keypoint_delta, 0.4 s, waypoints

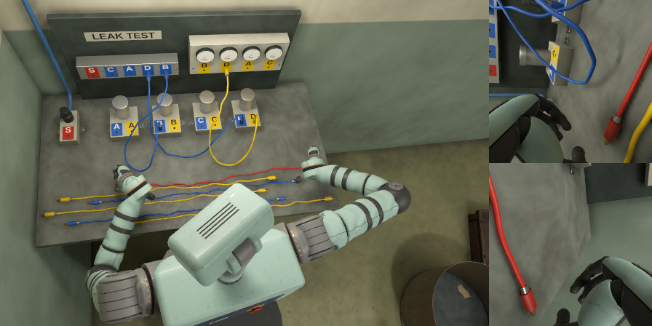R 475 1284 621, 59 80 10, -18 1 98, 14, tips 14 21 90, 14 58 91, 6 37 63. L -278 1283 489, -55 83 -9, 16 0 -99, 15, tips 14 -20 91, 14 -58 92, 5 -37 62. Base. Camera 1340, 13 90 41, 99 -14 0

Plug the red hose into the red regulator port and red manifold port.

R504529492500500497499499506t500500500i500500500m500500500 L507526495499500498500501508t500501500i500500500m500500500 B500500500
